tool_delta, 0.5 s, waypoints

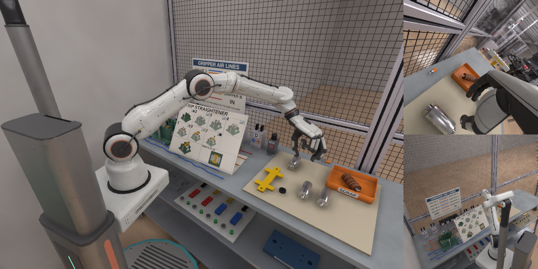R 477 529 811, -2 99 -14, 82 -6 -56, 50, tips 21 31 177, 34 102 178, 9 102 177, -14 57 93, -30 55 85. Base. Camera 640, -1 45 89, 100 2 0

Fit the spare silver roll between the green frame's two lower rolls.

R501457495510494512501t500500500l500500500 B500500500
